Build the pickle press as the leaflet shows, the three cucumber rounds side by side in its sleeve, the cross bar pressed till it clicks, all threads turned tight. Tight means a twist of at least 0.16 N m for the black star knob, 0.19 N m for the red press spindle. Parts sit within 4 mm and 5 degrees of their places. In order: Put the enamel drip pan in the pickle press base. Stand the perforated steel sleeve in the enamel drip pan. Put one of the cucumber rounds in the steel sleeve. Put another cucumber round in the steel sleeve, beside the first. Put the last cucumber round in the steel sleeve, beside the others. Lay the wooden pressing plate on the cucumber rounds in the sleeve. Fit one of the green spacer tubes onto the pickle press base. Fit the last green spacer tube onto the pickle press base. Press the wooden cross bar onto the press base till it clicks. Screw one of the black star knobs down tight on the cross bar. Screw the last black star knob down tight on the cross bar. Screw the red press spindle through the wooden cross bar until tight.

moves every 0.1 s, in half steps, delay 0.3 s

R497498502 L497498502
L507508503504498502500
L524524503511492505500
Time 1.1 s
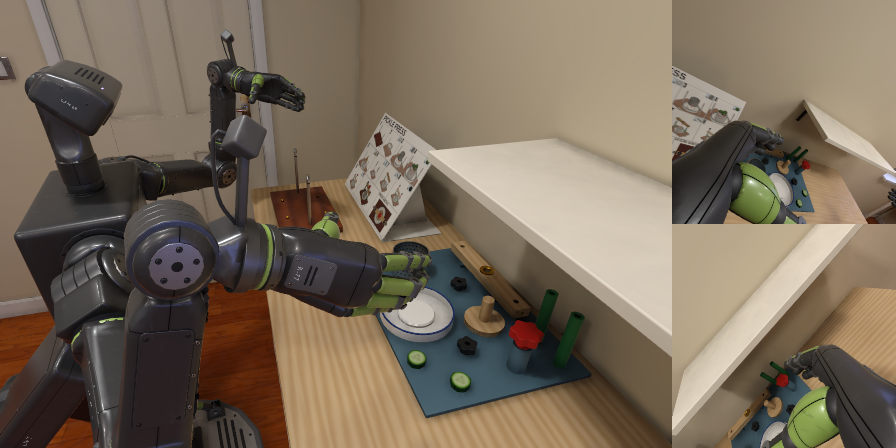C530 R511561348542531585584523451096t515488623i521606624m504606625r487607622l472604602e449612305 L465553495532524408406499467096t515512623i521394624m504394625r487393622l472396602e410616538

L545544505516488509500
L561558506522484511500
L568566506525480512500
L571570507526480513500
L571570507526480513500
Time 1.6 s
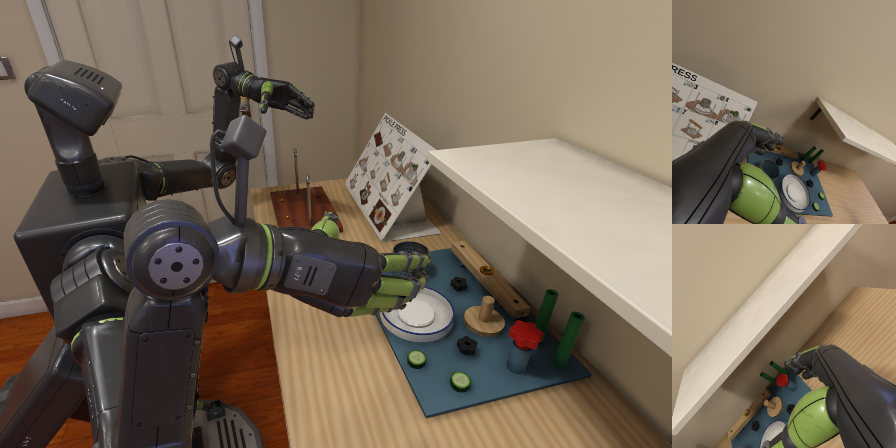C530 R511561348542531585584523451096t515488623i521606624m504606625r487607622l472604602e449613305 L472560496536534413408498461096t515512623i521394624m504394625r487393622l472396602e409617538

L569566505526480513500
L558556503522482511500
L544544504517486507500
R496496501 L525526504511492505500
hold
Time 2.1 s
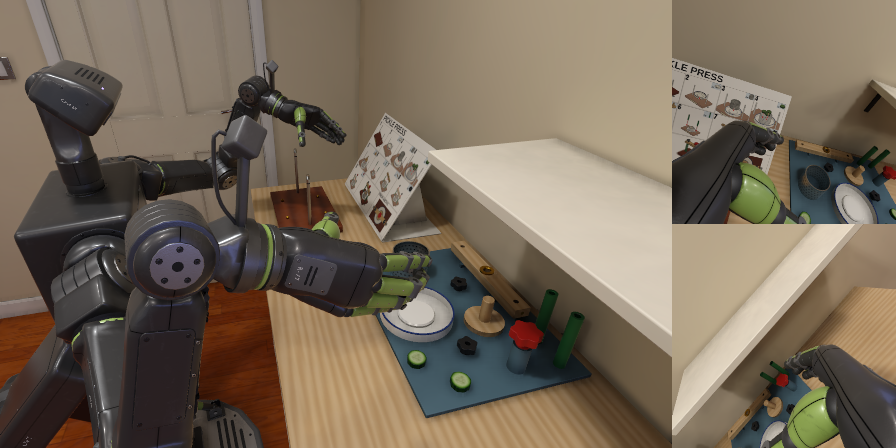C530 R511561348542531585584523450096t515488623i521606624m504606625r487607622l472604602e449613305 L493580499544559432417498444096t515512623i521394624m504394625r487393622l472396602e412617536

hold
L496498501
hold
hold
L496496501
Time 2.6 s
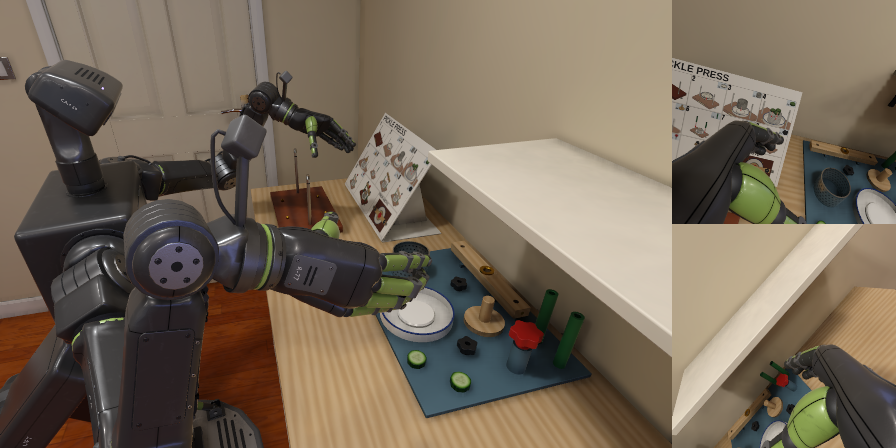C530 R511561348542531585584523451096t515488623i521606624m504606625r487607622l472604602e449612305 L498585499546564439420500440096t515512623i521394624m504394625r487393622l472396602e414616535

hold
hold
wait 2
R497496507504498499500
R495494518510494500500
R494494526516492501500e497500500
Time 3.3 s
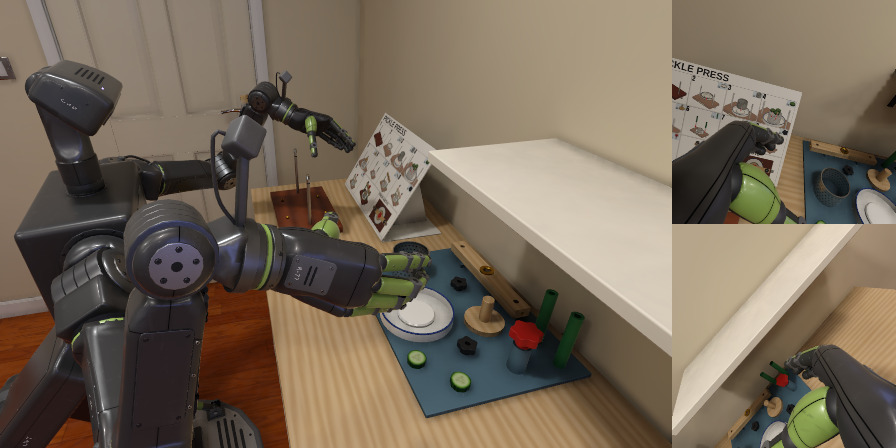C530 R511561348542531585584523451096t515488623i521606624m504606625r487607622l472604602e449612305 L498585499546564439420500440096t515512623i521394624m504394625r487393622l472396602e414616535

R491492536522488504500e493504497
R488488542529484507500e493504497
R485486549537482511500e494508499
R480484555543478516500e494512499
R476480556551474521500e493514500
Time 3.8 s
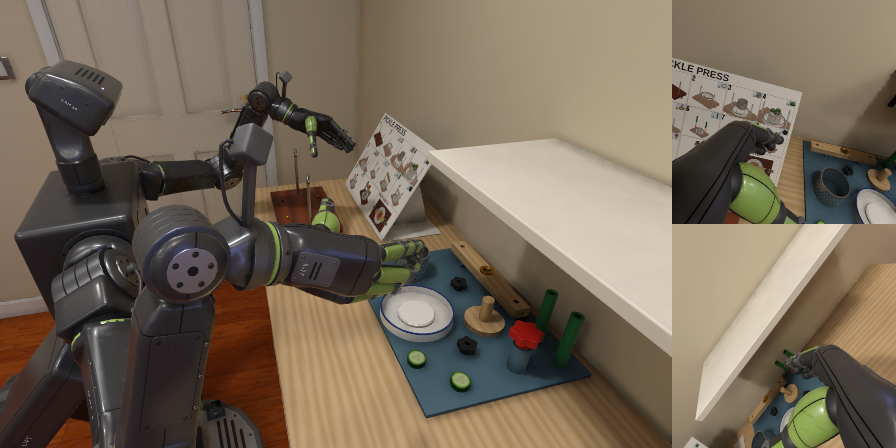C530 R510559354534519592587531461096t515488623i521606624m504606625r487607622l472604602e448613305 L498585499546564439420500440096t515512623i521394624m504394625r487393622l472396602e414616535

R472476554557472526500e490514500
R467472550563472534500e490516500
R465468544567468544500e489514498
R467462533573466552500e485514496
R473460521576464559500e482516495
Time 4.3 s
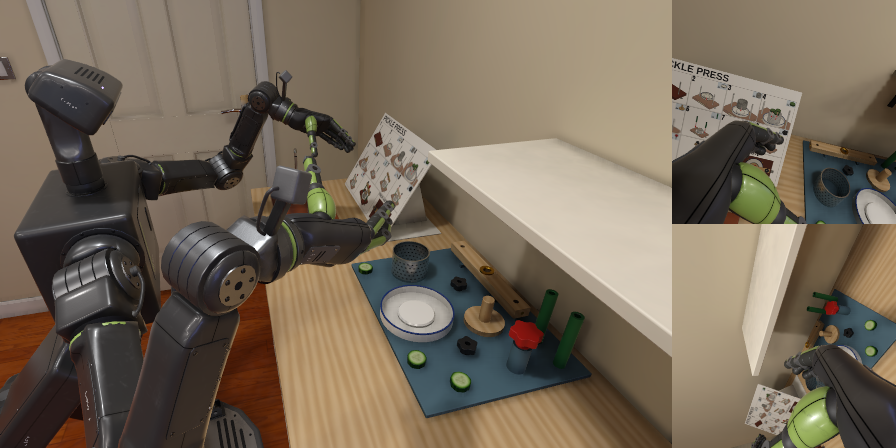C530 R503552371511472595579561508096t515488623i521606624m504606625r487607622l472604602e446617305 L498585499546564439420500440096t515512623i521394624m504394625r487393622l472396602e414616535

R483462507577462568500e479518495
R493466493581460578500e478516496
R505472482582458586500e478518496
R521482473583456591500e478516496
R535496463584456595500e475516496
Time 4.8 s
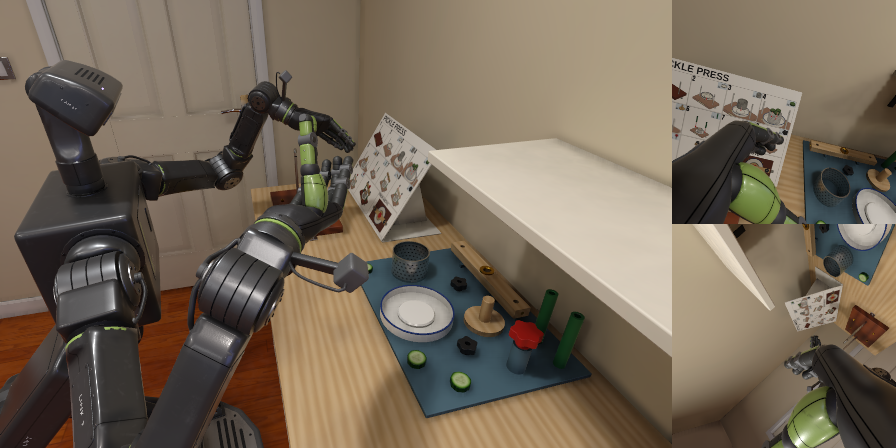C530 R497541374515424563531565570096t515488623i521606624m504606625r487607622l472604602e442620304 L498585499546564439420500440096t515512623i521394624m504394625r487393622l472396602e414616535

R549514458584454600500e474512494
R557532460584456600500e474510494
R563550461584458603500e471508493
R561570465584460603500e471506493
R558588472585464601500
